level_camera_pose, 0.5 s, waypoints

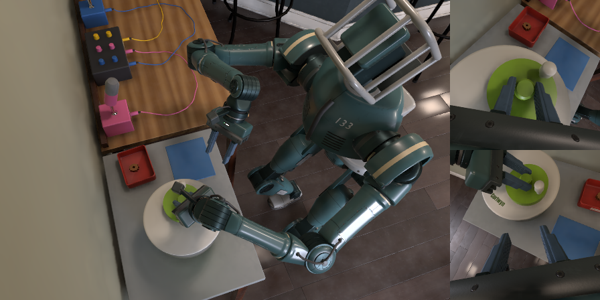R -2 879 482, -32 83 -45, -82 1 58, 47. L -102 955 375, -45 76 47, 73 1 68, 29. Base. Camera 1121, 2 87 49, 100 -2 0
R499720371468583455418501558047 L475739344455576547573501568029 B500500500

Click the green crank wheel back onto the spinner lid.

R499720370 L475737344456577547573500568000
